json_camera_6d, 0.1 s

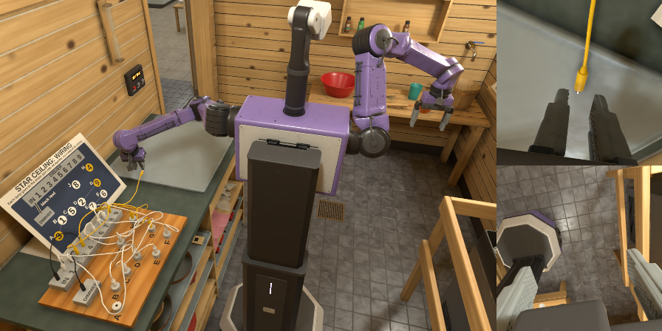R 670 -153 1273, -1 79 62, 97 15 -19, 94. L -495 3 1543, 0 51 86, -100 -1 0, 23. Base. Camera 1023, 1 -79 -62
{"right": {"position": [0.670, -0.153, 1.273], "rotation": [0.242, -0.599, 0.764, 0.970, 0.154, -0.186], "gripper": 0.094}, "left": {"position": [-0.495, 0.003, 1.543], "rotation": [-0.014, 0.860, -0.510, -1.000, -0.013, 0.005], "gripper": 0.023}, "base": [0.000, 0.000, 0.000]}

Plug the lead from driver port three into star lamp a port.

{"right": {"position": [0.670, -0.153, 1.273], "rotation": [0.242, -0.599, 0.764, 0.970, 0.153, -0.187], "gripper": 0.094}, "left": {"position": [-0.495, 0.014, 1.553], "rotation": [-0.019, 0.932, -0.362, -1.000, -0.018, 0.006], "gripper": 0.023}, "base": [0.000, 0.000, 0.000]}
